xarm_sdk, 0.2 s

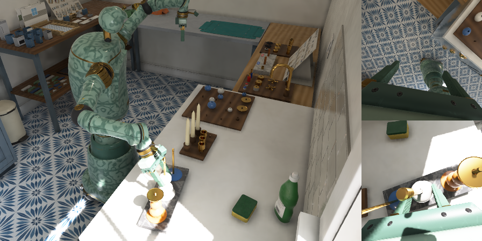R 423 -750 107, 46 -20 -87, -40 -92 1, 49. L 482 307 279, 0 0 -100, 0 -100 0, 110. Base. Camera 490 -1536 945, -1 81 -59, 100 1 1
right.set_servo_cartesian([423.2, -750.4, 107.2, 179.7, -30.1, -23.1])
right.set_gripper_position(376)
left.set_servo_cartesian([482.4, 306.7, 278.8, -180.0, -0.2, 0.2])
left.set_gripper_position(850)
base.move(0.0, 0.0, 0.0)

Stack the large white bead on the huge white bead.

right.set_servo_cartesian([422.7, -750.5, 99.0, 179.7, -30.2, -23.1])
right.set_gripper_position(484)
left.set_servo_cartesian([482.2, 307.0, 278.7, -180.0, -0.2, 0.2])
